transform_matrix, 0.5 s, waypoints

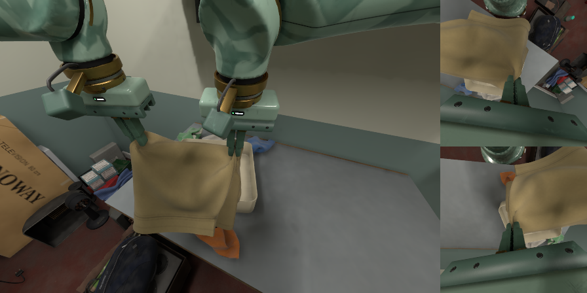R 379 -29 358, 15 -2 -99, 12 99 0, 3. L 399 173 369, 13 -3 -99, 11 99 -1, 4. Base. Head 0 40. Camera 150 1 557, 77 0 -64, 0 -100 0
right matrix: -0.982 0.120 0.148 0.379 0.118 0.993 -0.022 -0.029 -0.149 -0.004 -0.989 0.358; gripper: 0.003
left matrix: -0.985 0.114 0.133 0.399 0.111 0.993 -0.029 0.173 -0.136 -0.014 -0.991 0.369; gripper: 0.004
base: 0.000 0.000 0.000
head: 0.001 0.698

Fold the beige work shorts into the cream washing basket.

right matrix: -0.982 0.120 0.143 0.382 0.118 0.993 -0.022 -0.030 -0.145 -0.004 -0.989 0.358; gripper: 0.001
left matrix: -0.985 0.112 0.129 0.402 0.109 0.994 -0.028 0.173 -0.132 -0.013 -0.991 0.369; gripper: 0.000
